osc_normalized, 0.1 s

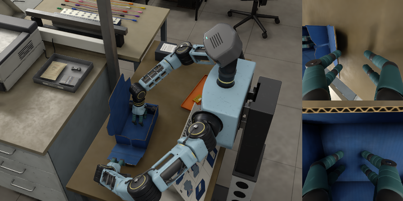R 488 -98 18, 0 0 -100, -13 99 0, 37, tips 19 -26 131, 19 27 131, -19 27 131, -19 -26 131. L 440 254 59, 7 -60 -80, -10 79 -60, 48, tips 19 32 131, 19 -32 131, -19 -32 131, -19 32 131. Base. Camera -106 1017 1491, 29 -62 -72, -92 -39 -4

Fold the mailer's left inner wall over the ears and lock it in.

[0.000, 0.000, 0.000, 0.000, 0.000, 0.000, 0.29, 0.000, 0.000, 0.000, 0.000, 0.000, 0.000, 0.000, 0.000, 0.000, 0.000, 0.000, 0.000, 0.005, -0.055, 0.024, -0.011, -0.004, -0.001, 0.14, 0.000, 0.000, 0.000, 0.000, 0.000, 0.000, 0.000, 0.000, 0.000, 0.000, 0.000, 0.000, 0.000, 0.000, 0.000]
